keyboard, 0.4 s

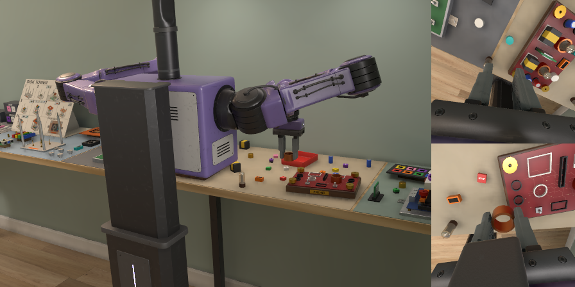R 218 490 1518, 0 100 0, 91 0 -42, 34. L -204 417 1759, 0 100 0, 97 0 -23, 32. Base. Camera 600, -1 28 96, 100 5 0

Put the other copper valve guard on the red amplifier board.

R> d42 f39 s16 q1 x10
